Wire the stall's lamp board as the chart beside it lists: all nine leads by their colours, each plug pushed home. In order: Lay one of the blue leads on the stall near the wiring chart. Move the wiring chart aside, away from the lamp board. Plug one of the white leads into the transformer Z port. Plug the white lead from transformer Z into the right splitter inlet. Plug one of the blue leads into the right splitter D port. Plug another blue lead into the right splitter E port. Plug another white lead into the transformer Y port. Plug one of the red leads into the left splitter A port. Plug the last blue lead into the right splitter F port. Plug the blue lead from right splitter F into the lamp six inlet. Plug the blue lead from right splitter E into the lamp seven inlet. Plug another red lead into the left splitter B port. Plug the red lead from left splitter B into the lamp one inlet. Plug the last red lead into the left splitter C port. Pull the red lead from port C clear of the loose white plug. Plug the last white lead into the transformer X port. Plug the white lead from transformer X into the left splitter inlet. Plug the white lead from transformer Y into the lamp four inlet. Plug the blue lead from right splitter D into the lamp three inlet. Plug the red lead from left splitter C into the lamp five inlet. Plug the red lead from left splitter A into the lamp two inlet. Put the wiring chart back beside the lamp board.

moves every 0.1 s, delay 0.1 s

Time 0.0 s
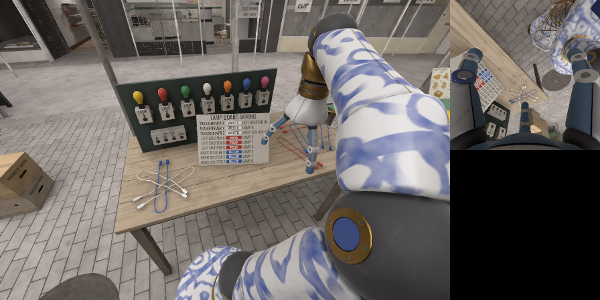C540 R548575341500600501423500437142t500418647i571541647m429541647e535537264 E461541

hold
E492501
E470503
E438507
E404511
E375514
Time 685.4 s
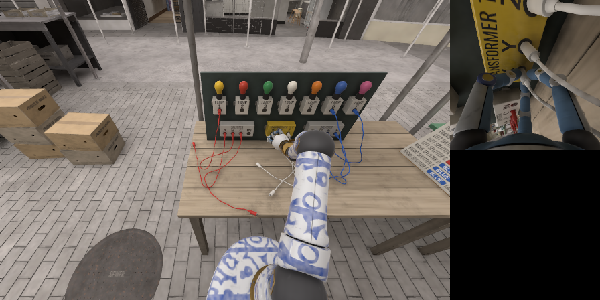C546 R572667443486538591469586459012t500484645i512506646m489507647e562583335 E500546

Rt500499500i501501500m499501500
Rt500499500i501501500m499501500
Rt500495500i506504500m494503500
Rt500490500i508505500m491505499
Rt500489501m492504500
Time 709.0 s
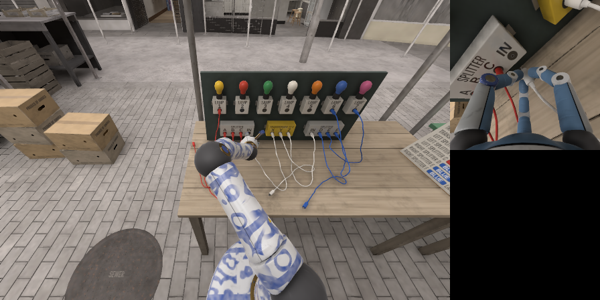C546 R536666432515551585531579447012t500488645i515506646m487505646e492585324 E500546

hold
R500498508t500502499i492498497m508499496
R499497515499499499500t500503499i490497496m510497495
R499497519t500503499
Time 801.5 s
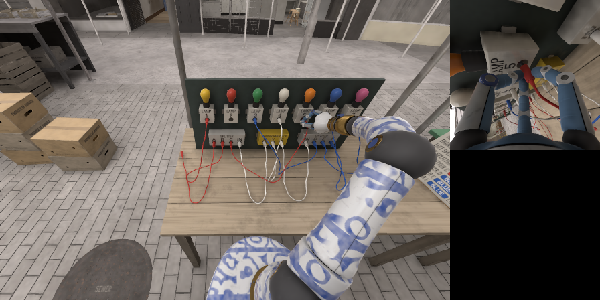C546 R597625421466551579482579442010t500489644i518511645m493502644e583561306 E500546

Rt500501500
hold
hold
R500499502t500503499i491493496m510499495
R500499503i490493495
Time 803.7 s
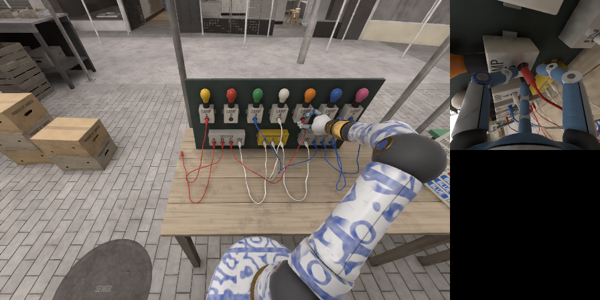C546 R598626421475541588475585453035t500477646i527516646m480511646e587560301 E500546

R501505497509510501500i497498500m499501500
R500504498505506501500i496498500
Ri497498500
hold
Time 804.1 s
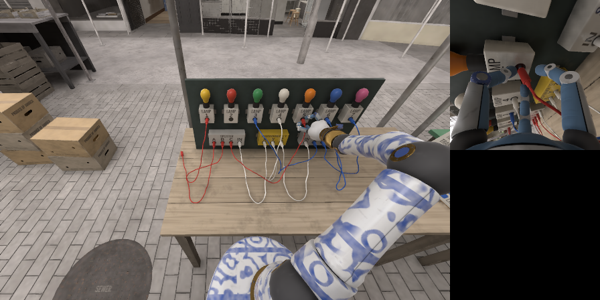C546 R598627420484532594469589465035t500475647i523514647m479512646e590561298 E500546

Ri499499500
hold
R499500500500501500500
R499501500500502500500t500503500i498499500m502499500
Rt500505500i496498500m504498500
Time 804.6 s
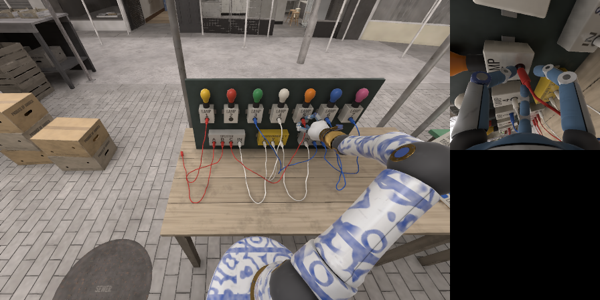C546 R598628421485531594469589465033t500476647i522512647m479512646e590561298 E500546

Rt500505500i496498500
R500500500t500505500i496497500m504498500
Rt500505500i496497500m504498500
Rt500505500i496497500m504498500
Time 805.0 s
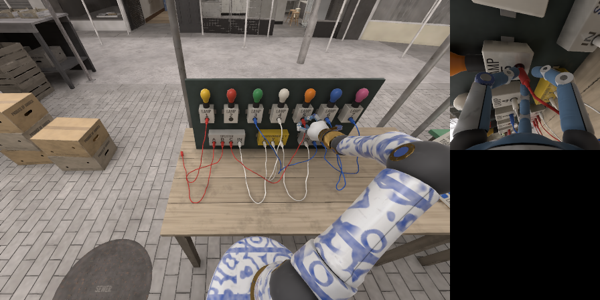C546 R598628421486531594469589466023t500482647i518510647m483510647e589561299 E500546

Rt500501500i495498500m504498500
Rt500499500i495498500m504498500
Ri495498500m500500499
Ri495497500
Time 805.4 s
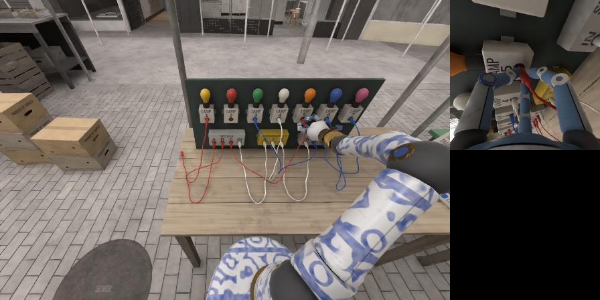C546 R598628421486531594469589466016t500483647i513507647m486508647e589561299 E500546

Rt500506498i494496497m507496497
Rt500516492i483490488m521488489
R499499501t500522488i477486481m527485482
R499498501496499500500t500520489i477487483m525486483
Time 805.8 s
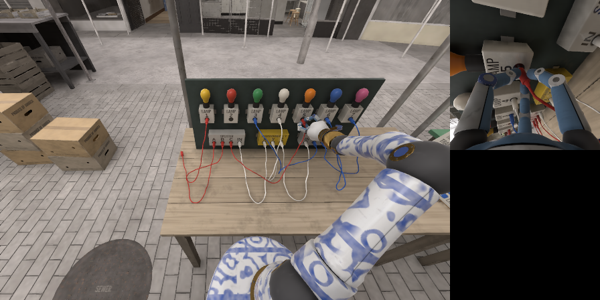C546 R598628421486531594469589466012t500485646i510505646m487507646e589561299 E500546

R500497503493499500500i477488483e498497499
R500498506494499500500
R500499510t500520489i476487482m526485482
R500500513t500522487i473485478m529483478
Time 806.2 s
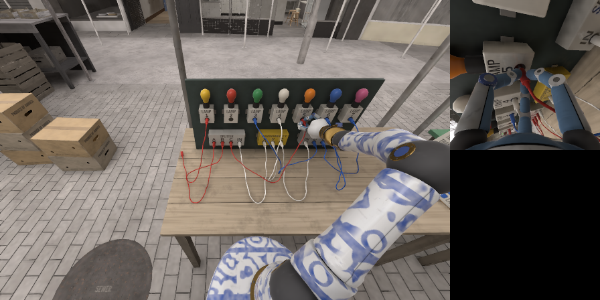C546 R598627422485538591469586459011t500486645i510506646m488508646e589560300 E500546

R499501515t500523486i470483475m531480475
R499501513499500500500t500524485i469482473m532479473
R499501509498500500500t500524485m532480474
R499501505499501500500
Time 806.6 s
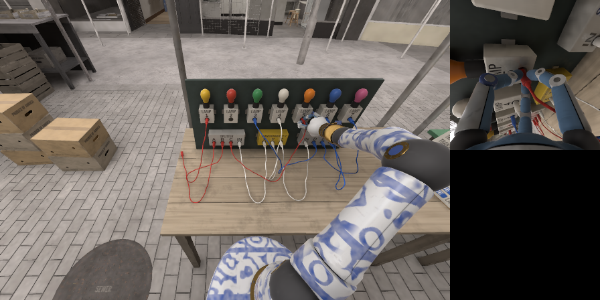C545 R599627424484539591469585458010t500488644i510507645m488509646e588561302 E500546

R499502500501501500500
R499502499
hold
hold
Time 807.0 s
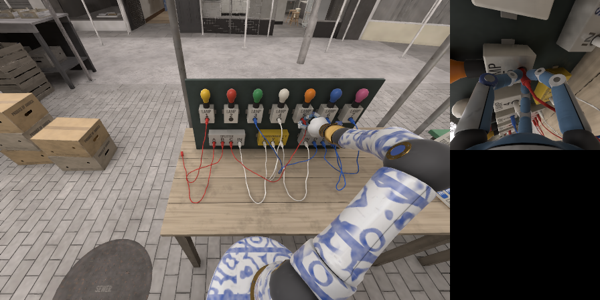C546 R599627423485538591469586459010t500487645i510506646m488508646e588560300 E500546

Rt500519489i476486482m525485482
Rt500507497i491495495m509494495
Rt500499500i501500500m500500501
Rt500499500i501501500m499501500
Rt500499500i501501500m499501500
Rt500499499i501501499m498501499
Rt500495500i506504500m495503500
Rt500490500i509506500m493504500
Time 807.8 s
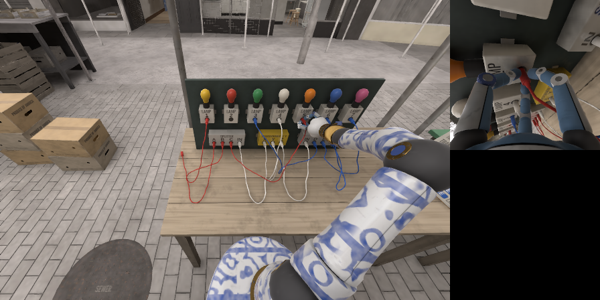C546 R598627423485538591469586459016t500483645i513507646m486509646e588560300 E500546

Rt500489501i508505501
Rt500495501m496501500
R500499499
R501497495
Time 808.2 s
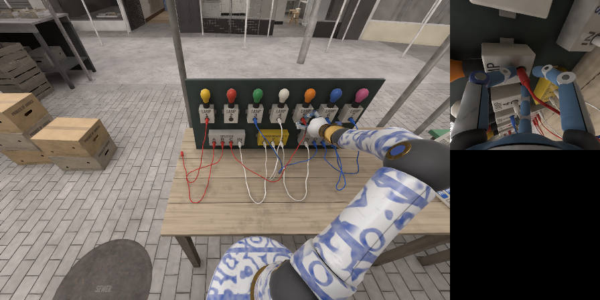C546 R598627423485539591469586459033t500476646i521512646m479512646e588560300 E500546

R502494489t500497501i501501500m499501500
R504488477t500499500e498487481
R506483467
R508480462t500501500
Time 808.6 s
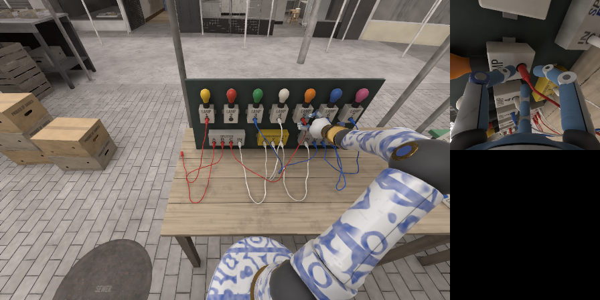C546 R600623414486538591469586459036t500474646i522513646m478513646e587555292 E500546

R507481465500499500500
R504489478
R501496491
R501500499
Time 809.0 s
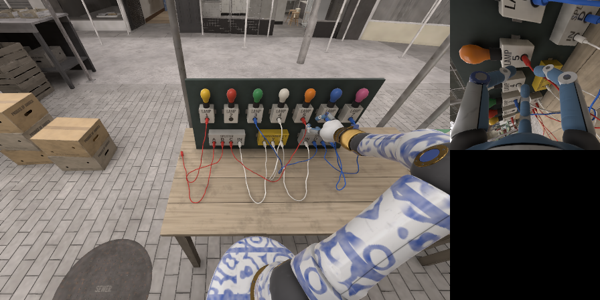C546 R602618404485538591469586459035t500474647i522513646m478513646e583549286 E500546

hold
hold
hold
R498500501
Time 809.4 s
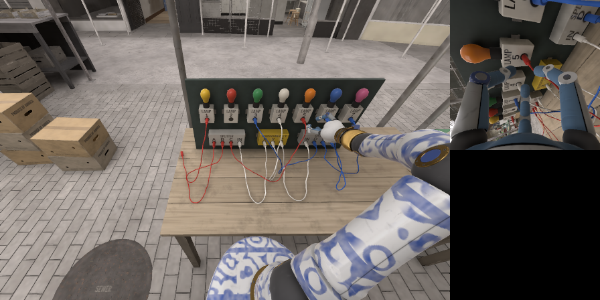C546 R602618404485539591469586459035t500474647i522513646m478513646e583549286 E500546

R491498502
R477495506499498501500e496496499
R459491509498497503500e494494498
R442489511496496503500e489492498
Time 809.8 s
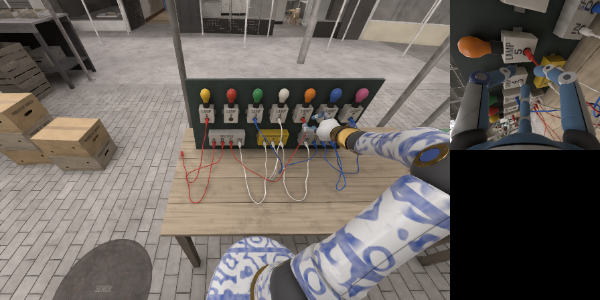C546 R593616406482539590469585457035t500474647i522513646m478513646e582548285 E500546

R425486509495495503500e484490497
R410485505494494502500e480488497
R399485497493493500500e477486496
R391486487493492498500e474486494
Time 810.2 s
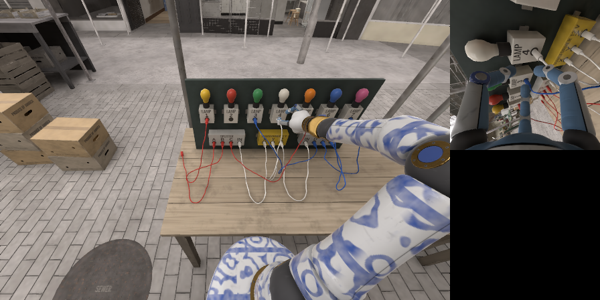C546 R557611408475546585470580448035t500474647i522513646m478513646e574543284 E500546

R387488476493492496500e472486492
R388493464494492494500e471487491
R394497454495492491500e471487490
R404501446497493489500e471488489
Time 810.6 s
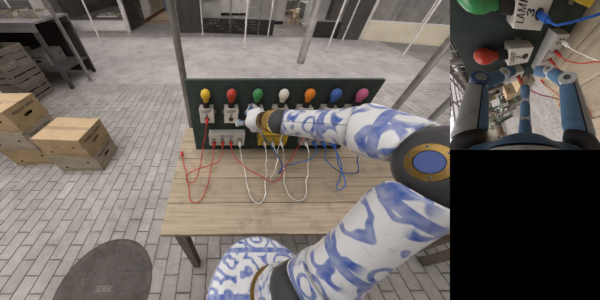C546 R511607395471556578483577439035t500474647i522513646m478513646e561537280 E500546

R416505440499493488500e472490488
R429507439501494488500e475493488
R443508442503494488500
R455508447504495489500
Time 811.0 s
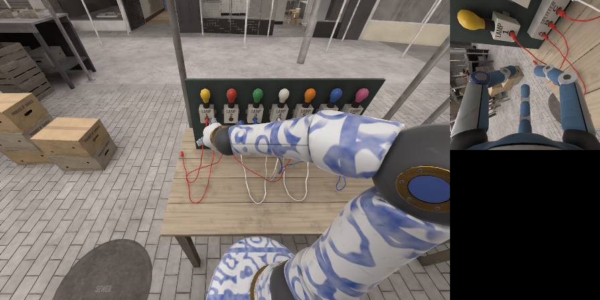C546 R481610370475559577502579439035t500474647i522513646m478513646e550533275 E500546

R466507454505496491500e483496490
R476506462504496493500e486497491
R484505472503497495500e490498493
R491503483502498497500e494499496
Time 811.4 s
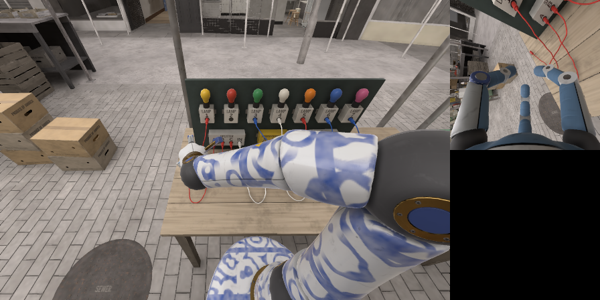C546 R470612354478556580514583445035t500474647i522513646m478513646e543532271 E500546

R495501492e497499498
hold
hold
hold
R500500500500500501500
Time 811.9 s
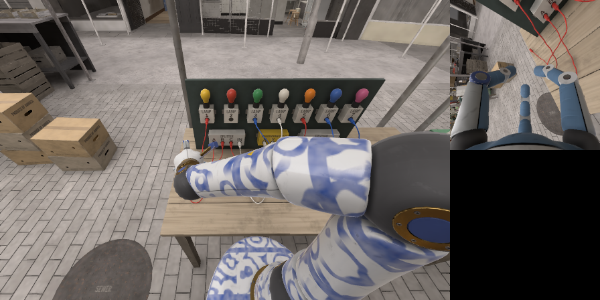C546 R469613352478556580515583446035t500474647i522513646m478513646e543532270 E500546

R497500499497501505500
R493499496492503513500
R487498494486506522500
R480496491479508531500e523506518
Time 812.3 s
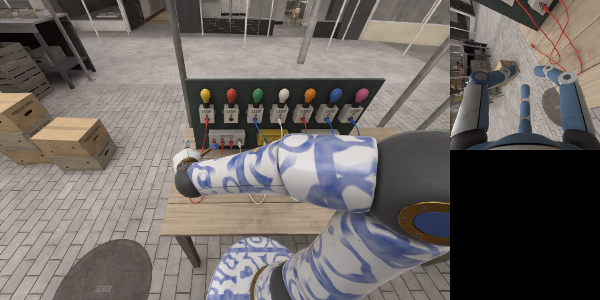C546 R464613350469561573493575434035t500474647i522513646m478513646e546532272 E500546

R473493489472510538500e529509526
R468488487464512545500e532513532
R462481487457514551500e533517538
R458474488448516555500e532524547
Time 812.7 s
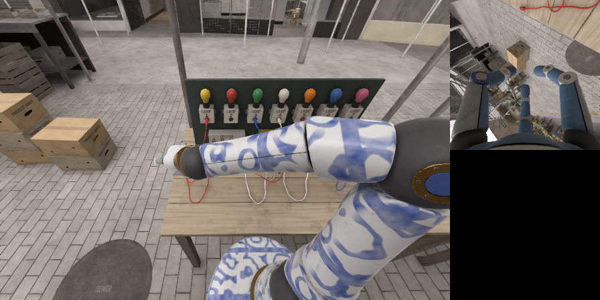C546 R451608344443564552450523416035t500474647i522513646m478513646e557537284 E500546

R458468494439517557500e529532555
R460463504430518558500e524540561
R463464518423518557500
R468473535417519555500e505557569
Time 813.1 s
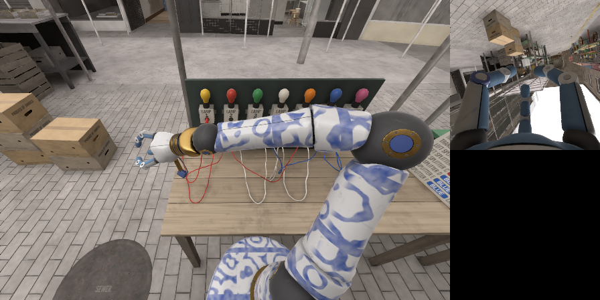C546 R433593344409535522459415466035t500474647i522513646m478513646e566552308 E500546

R473490555412520552500e493563567
R478515571410521550500e481569563
R482549582410524547500e470574556
R487574584411527543500e462570544
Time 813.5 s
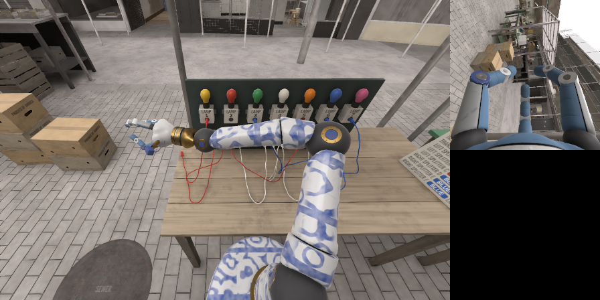C546 R423601376408496538537461584035t500474647i522513646m478513646e559579333 E500546

R496579578416530540500e461553529
R506574568424533537500e464536517
R514573555433535535500e466528511
R518576542441536532500e469522507
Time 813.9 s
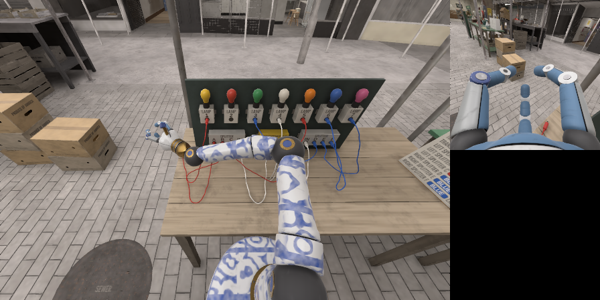C546 R426632404433512573560568543035t500474647i522513646m478513646e546598342 E500546

R520578529449537528500e470521505
R521575516456536524500e472519503
R521568505464533519500e474517502
R519558498471529515500e480512500
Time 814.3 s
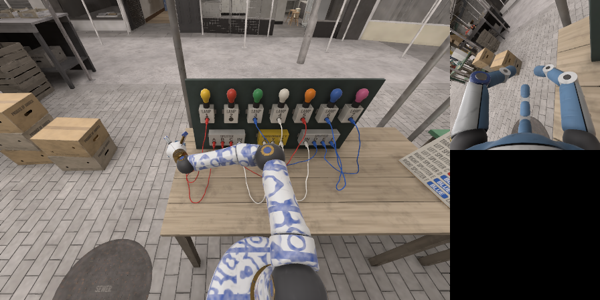C546 R436662411462541583535589471035t500474647i522513646m478513646e535607344 E500546

R516547495477525511500e481511500
R513536494483519507500e487507499
R509522494489513504500e491503499
R504511497
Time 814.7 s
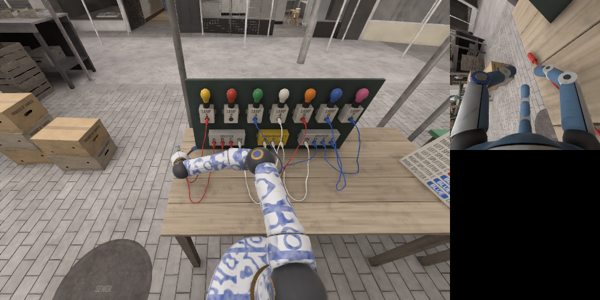C546 R441674409476555580516584448035t500474647i522513646m478513646e530610344 E500546

R501502499
hold
hold
hold
R496506516500501500500
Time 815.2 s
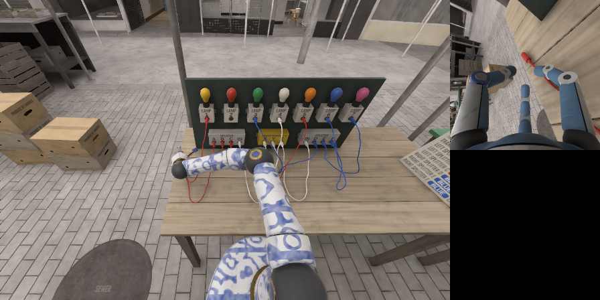C546 R441675408477556580516583446035t500474647i522513646m478513646e529610344 E500546

R492513532
R491517540
R492515537
R496509524
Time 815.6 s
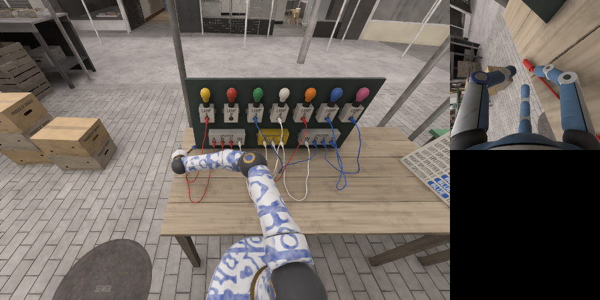C546 R437681423478556580515583446035t500474647i522513646m478513646e521617343 E500546

hold
R500499501
hold
R499500500
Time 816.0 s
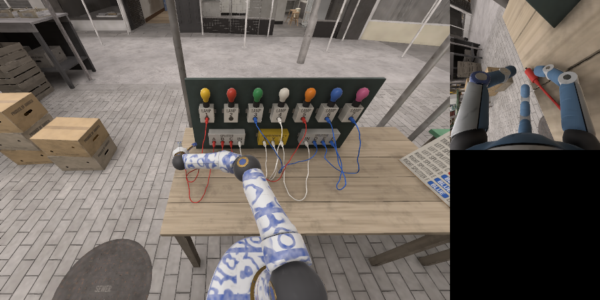C546 R437682425478556580515583446035t500474647i522513646m478513646e519618342 E500546

R500504502500499500500
R500507503
R500510503500499500500
R499511501
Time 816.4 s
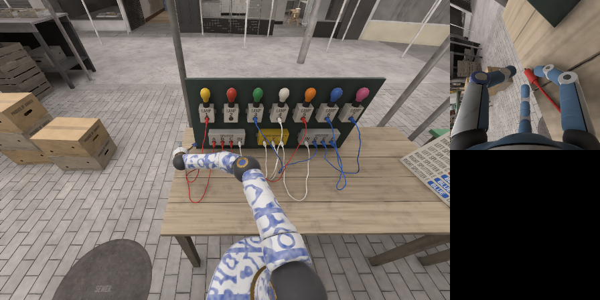C546 R437684426477556580516583446035t500474647i522513646m478513646e519620342 E500546

R500511500
R501510500
R501509501i500503501
Rt500505500i496502501m503502501
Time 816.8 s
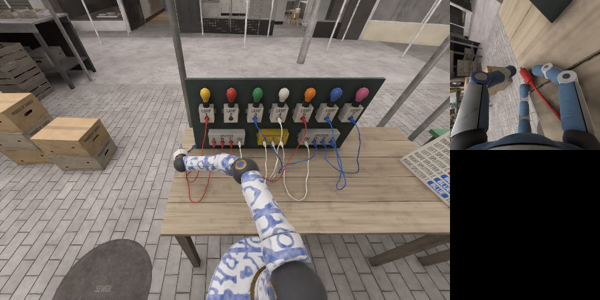C546 R436687426477556580516583447032t500474647i522507645m478508645e518622343 E500546

hold
Rt500505500m504503502
R500505501t500505500i496503501m505503501
Rt500505500i496503501m505503501
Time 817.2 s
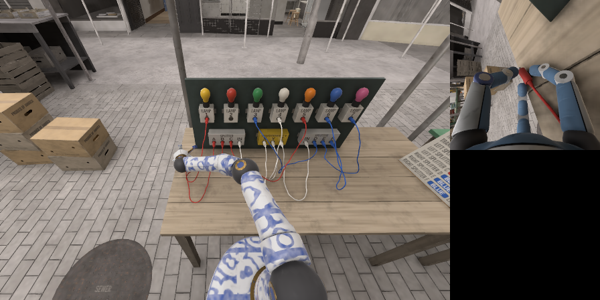C546 R437687426477556580516583447025t500480647i519505645m480506646e518622342 E500546

Rt500505500i496503502m506503501
Rt500505500i495503501m505503501
Rt500505500i495503501m505503501
Rt500501500i494503501m506502501
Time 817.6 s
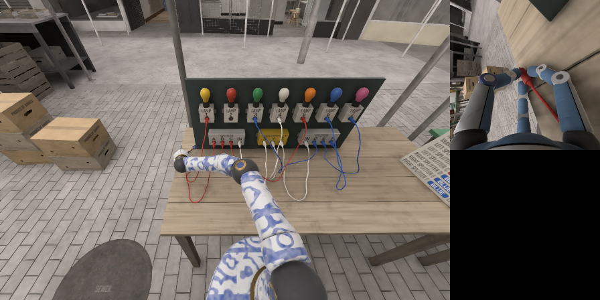C546 R437687426477556580516583447015t500486647i515503646m484504646e518622342 E500546

Ri497504501m501505501
Rt500504498i495502498m505502498
Rt500507497i494502497m507501497
R500499501
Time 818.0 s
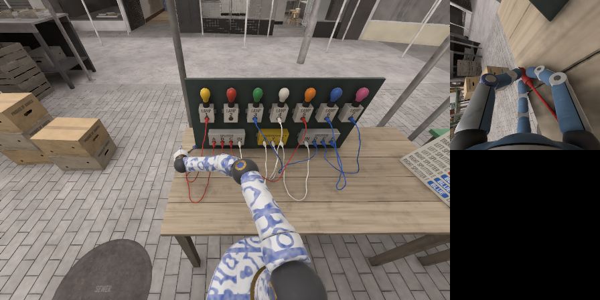C546 R437687426477556580516583447012t500486647i513503646m485503646e518622342 E500546

R500491501t500505498
R500480501i495500498m506500498
R501467500i494498498
R500460500m506498497
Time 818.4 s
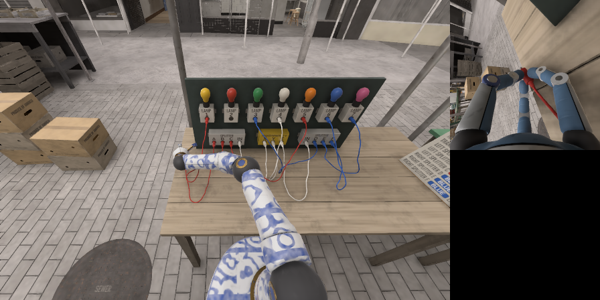C546 R437680426477556580516583447011t500490646i514505646m486506646e520617342 E500546

R500458500
R500459500t500501499i493498497
R500459501
R500468501e504486500
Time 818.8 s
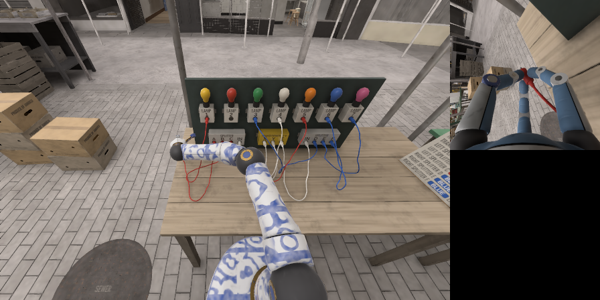C546 R437661426477556580516583446011t500489645i514505646m486505646e522606342 E500546

R499483500t500501500e503494500
R500496500
hold
hold
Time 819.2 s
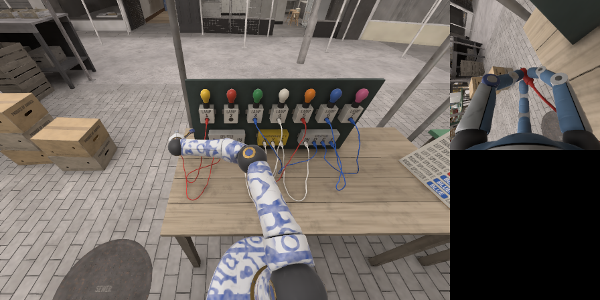C546 R437660426477556580516583446011t500489646i514505646m486505646e523606342 E500546

R501489481500501500500
R502479462500502500500i493497497
R503474452501503500500
R502475452500503500500
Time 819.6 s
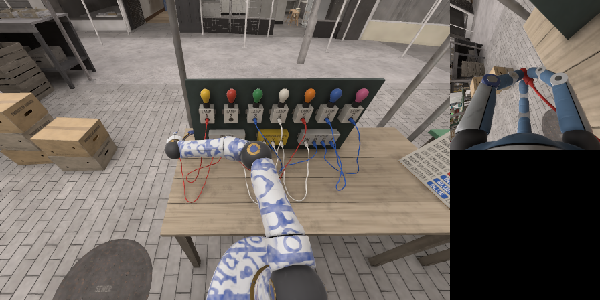C546 R437653414479555581514583447011t500489646i514505646m486505646e526599342 E500546

R502475453500503500500
R503475453e505478494
R508475456500503499500e507479494
R514476460499504499500
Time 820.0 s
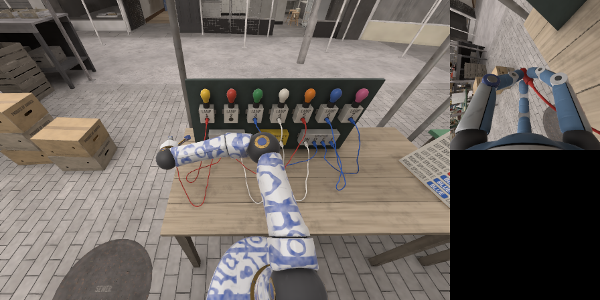C546 R439643395481554582512584447011t500489646i514505646m486505646e530589340 E500546

R516475462500505500500
R517476463500505500500
R517476462500505499500
R517476463500505499500
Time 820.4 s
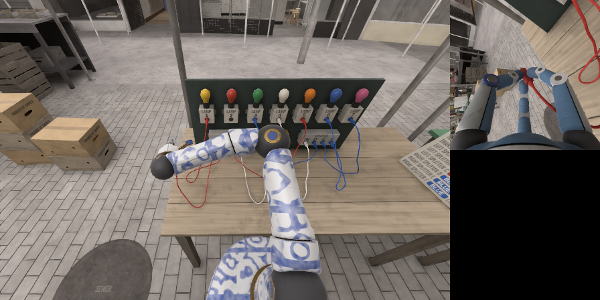C546 R446633379486554583509584447011t500489646i514505646m486505646e533579336 E500546

R517475463500504499500e505481490
R519476465500504500500
R529481480500505500500m506498497
R540486497500505499500
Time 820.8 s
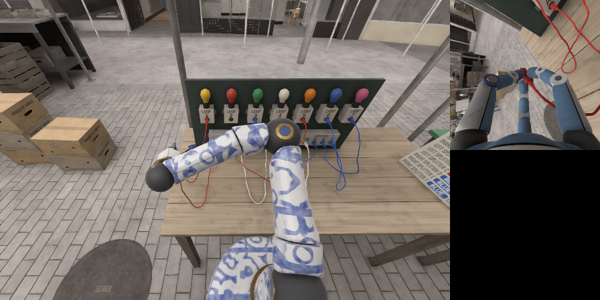C546 R455624366490553584506585447011t500489646i514505646m486505646e538571332 E500546

R546489506500505499500
R547489507500504500500e543494490
R546489507501504500500e543497489
R547489507501505500500e543497486
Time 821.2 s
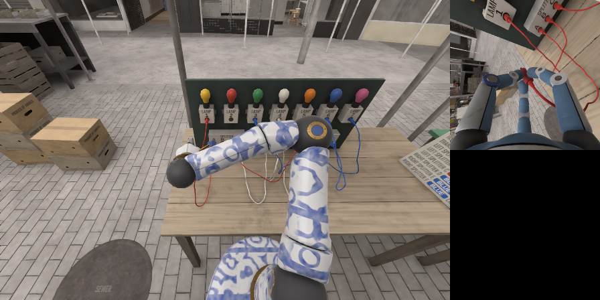C546 R477619369495552585502585448011t500489646i514505646m486505646e556568327 E500546

R547489507501505500500e542497483
R545490509500504500500e541500482
R535498523500503500500e533507489
R526507538e523514497
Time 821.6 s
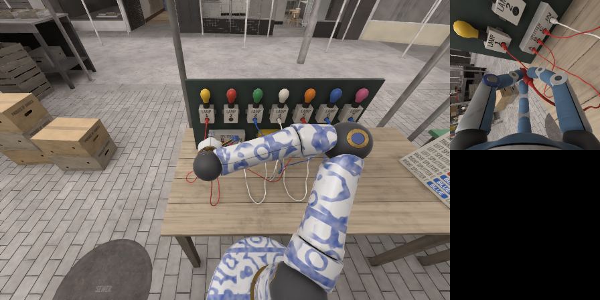C546 R492616374499552585500585448011t500489646i514505646m486505646e572568321 E500546

R520512547e518517502
R520512548e515517503
R520512547e513517503
R520512547e511518504
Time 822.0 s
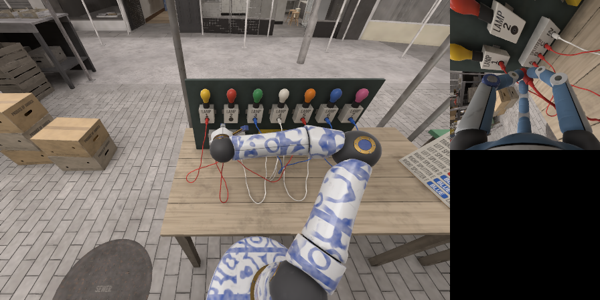C546 R501621393500553585500585447011t500489646i514505646m486505646e579575322 E500546

R520512547e509518505
R519511544e507516505
R512507528e504511504
R504503510
